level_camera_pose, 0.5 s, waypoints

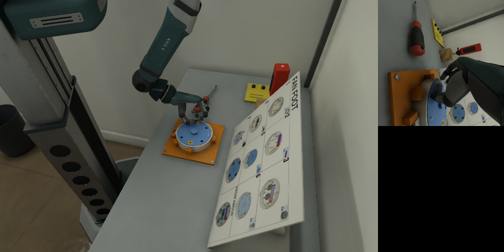R 3 588 589, 31 86 -41, 93 -18 33, 8, tips 17 30 106, 18 63 108, 7 43 72. Base. Camera 632, -4 71 70, 100 5 0
R501647397531586459593482533008t500500500i500500500m500500500 B500500500

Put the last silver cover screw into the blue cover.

R503642399532586460592482536007m500500502
